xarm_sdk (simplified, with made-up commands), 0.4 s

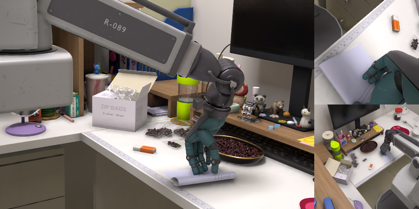R 458 -106 775, -1 -39 -92, -7 92 -39, 45, tips 15 15 122, 21 75 123, 4 75 123, -13 76 120, -28 78 107. Camera -219 -872 1189, 55 80 -25, 83 -56 4
arm.set_servo_cartesian([458.2, -105.5, 775.0, -157.1, -2.1, -176.8])
arm.set_gripper_position(407)
arm.move_thumb(15.3, 15.5, 122.2)
arm.move_index(20.9, 75.2, 122.8)
arm.move_middle(4.2, 74.9, 122.5)
arm.move_ring(-12.5, 75.9, 119.8)
arm.move_little(-27.8, 78.3, 107.1)

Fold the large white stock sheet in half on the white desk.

arm.set_servo_cartesian([457.5, -100.3, 772.5, -158.1, -2.0, -176.8])
arm.set_gripper_position(355)
arm.move_thumb(15.4, 20.4, 122.1)
arm.move_index(20.9, 74.5, 122.9)
arm.move_middle(4.1, 75.1, 122.7)
arm.move_ring(-12.5, 75.4, 118.8)
arm.move_little(-27.8, 77.2, 107.1)
